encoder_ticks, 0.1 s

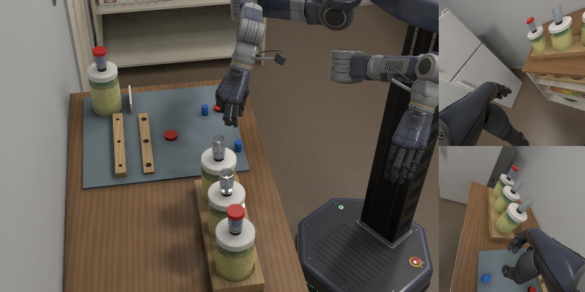R joints 61 80 -77 109 70 -71 23, 492 -199 1023, 1 0 -100, 92 40 1, 33, tips 15 23 125, 23 70 126, 6 71 125, -10 40 66, -22 39 60. L joints -59 81 56 137 -78 -98 -51, 355 237 1083, -1 0 -100, -94 -34 0, 96, tips 15 12 123, 21 -106 124, 4 -106 125, -13 -107 122, -28 -104 102. Torso joints 586. Base. Camera 1417 803 2158, -48 -56 -67, -76 65 0
2747,2955,1171,3291,2845,1243,2308,33,15,23,125,23,70,126,6,71,125,-10,40,66,-22,39,60,1382,2973,2680,3607,1155,930,1473,96,15,12,123,21,-106,124,4,-106,125,-13,-107,122,-28,-104,102,586,0,0,2048

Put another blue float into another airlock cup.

2815,2886,1104,3317,2803,1287,2245,33,15,23,125,23,71,126,6,71,125,-10,40,67,-21,39,60,1382,2972,2681,3606,1156,930,1473,96,15,12,123,21,-106,124,4,-106,125,-13,-107,122,-28,-104,102,586,0,0,2048
